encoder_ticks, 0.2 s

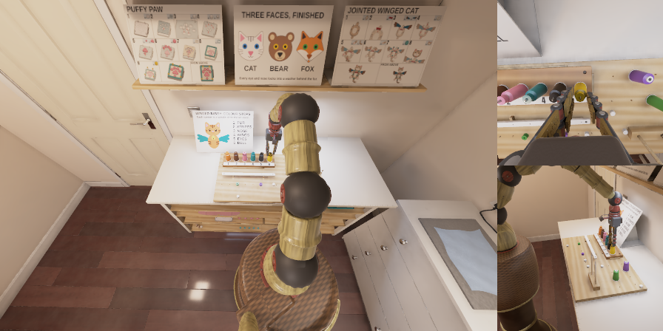R joints 31 32 27 73 0 48 0, 604 -345 997, -1 0 -100, -52 -86 0, 28. Torso joints 328. Base. Camera 44 149 1812, 52 -30 -80, -50 -87 0
2402,2415,2353,2884,2049,2589,2047,28,328,0,0,2048

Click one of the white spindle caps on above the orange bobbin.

2405,2399,2349,2892,2049,2602,2033,28,328,0,0,2048
